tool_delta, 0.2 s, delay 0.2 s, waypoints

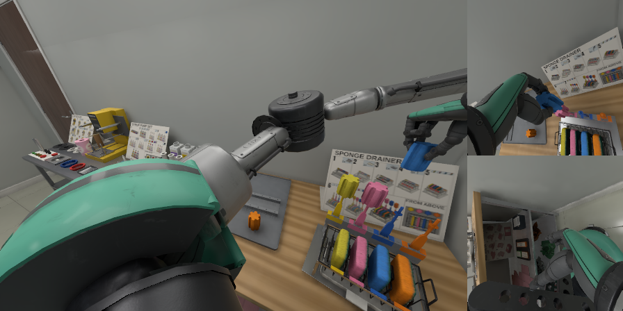R 149 719 -264, 11 9 99, 71 69 -14, 96, tips 15 -12 123, 21 106 124, 4 106 125, -13 107 122, -28 104 102. L 459 194 341, 1 100 5, -14 5 -99, 23, tips 15 -27 123, 23 -65 125, 6 -66 124, -11 -43 56, -22 -42 51. Base. Head 63 28. Camera 1420, -2 49 87, 100 4 0

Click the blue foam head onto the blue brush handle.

R500500500501499500500t500500500i500500500m500500500r500500500l500500500 L525518609501501499486t502473490i498513496m500512495r500500500l501501502 B500500501 E499500
